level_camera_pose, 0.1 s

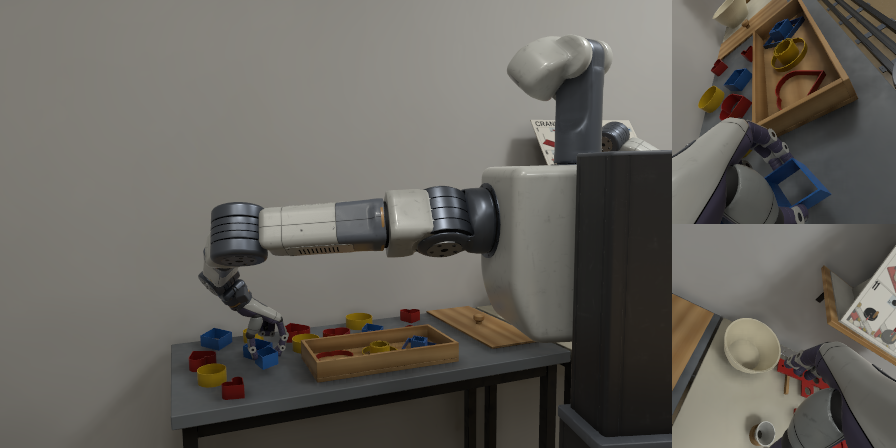R 654 140 1362, 0 100 0, -6 0 100, 96, tips 15 -12 123, 21 106 124, 4 106 125, -13 107 122, -28 104 102. L -175 431 1170, 0 100 0, -87 0 -50, 41, tips 15 -15 124, 23 -72 126, 6 -71 125, -10 -40 62, -20 -39 56. Base. Camera 1281, 0 11 99, 100 3 0
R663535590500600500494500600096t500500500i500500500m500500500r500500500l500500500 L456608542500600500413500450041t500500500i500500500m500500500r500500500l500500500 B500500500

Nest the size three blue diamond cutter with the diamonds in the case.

L460599543500600500414500449027t500490499i499505499m500506498r500500497l501499498
